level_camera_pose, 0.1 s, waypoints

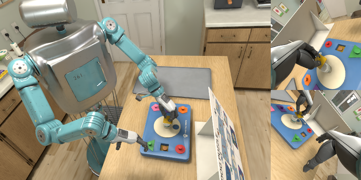R -118 721 416, 0 100 0, 100 0 -5, 96, tips 15 -12 123, 21 106 124, 4 106 125. L 55 754 584, 0 100 0, -80 -1 59, 7, tips 15 -37 124, 24 -60 125, 6 -58 124. Base. Camera 883, -10 68 72, 99 14 0
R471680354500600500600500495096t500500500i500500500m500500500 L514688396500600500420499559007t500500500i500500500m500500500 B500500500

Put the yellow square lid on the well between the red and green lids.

R470680354500600500600500495096 L507696374500600500419500558000t501487496i498507497m500506497
